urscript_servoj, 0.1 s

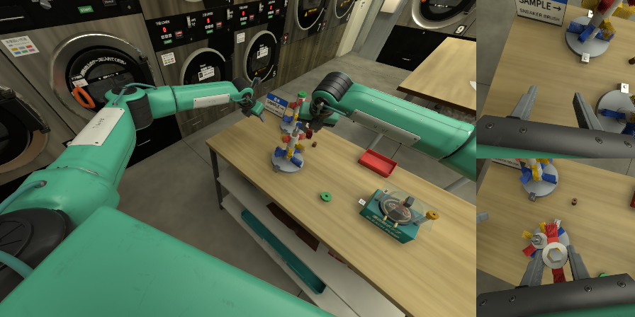R joints 88 19 -86 89 -117 81 66, 699 -7 238, 45 6 -89, 10 -100 -1, 37. L joints 82 36 -92 72 -105 49 20, 822 223 142, 51 -21 -83, -37 -93 0, 58. Torso joints 662. Base. Camera 129 31 650, 61 26 -75, 39 -92 0
servoj([1.5281, 0.3272, -1.5008, 1.5526, -2.0377, 1.4126, 1.1487]) # right
rq_move(169) # right
servoj([1.4308, 0.6224, -1.6028, 1.2515, -1.8311, 0.8618, 0.3426]) # left
rq_move(121) # left
set_torso([0.662])
set_base([0.000, 0.000, 0.0000])

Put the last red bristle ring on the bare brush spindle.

servoj([1.5285, 0.3093, -1.5009, 1.5262, -2.0373, 1.4092, 1.1410]) # right
rq_move(254) # right
servoj([1.4305, 0.6223, -1.6027, 1.2507, -1.8305, 0.8615, 0.3417]) # left
set_base([0.000, 0.000, 0.0003])
